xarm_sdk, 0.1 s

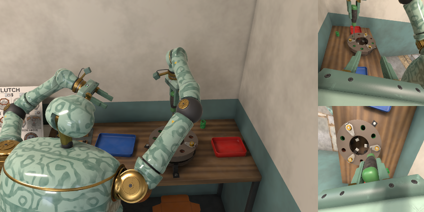R 609 -258 269, -1 1 -100, 77 63 0, 29. L 489 11 286, 0 -91 -42, -100 0 0, 52. Base. Camera -514 -491 991, 81 22 -55, 27 -96 2
right.set_servo_cartesian([608.8, -257.8, 268.5, 179.9, -0.6, 129.2])
right.set_gripper_position(224)
left.set_servo_cartesian([488.9, 11.4, 285.6, -179.4, -65.2, -90.4])
left.set_gripper_position(404)
base.move(0.0, 0.0, 0.0)

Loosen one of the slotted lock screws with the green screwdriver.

right.set_servo_cartesian([607.0, -258.3, 272.3, 179.9, -0.6, 110.2])
right.set_gripper_position(146)
left.set_servo_cartesian([488.4, 11.4, 286.0, -179.2, -65.1, -90.6])
base.move(-0.1, -0.1, 0.0)
